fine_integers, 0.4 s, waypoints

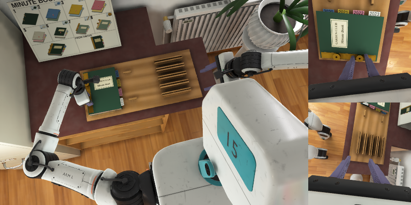R 392 -126 987, 20 30 -93, 98 0 21, 65. L 461 385 853, -1 0 -100, -98 -21 1, 34. Base. Camera 97 161 1913, 26 -6 -96, -22 -98 0
39224,-12588,98740,-21057,-21697,-5644,6501,46058,38490,85325,24349,-19749,-33,3418,0,0,0

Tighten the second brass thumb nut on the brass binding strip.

39227,-12578,98725,-21061,-21699,-5626,6501,46060,38430,85313,30545,-7012,-137,3418,9,-1,-1
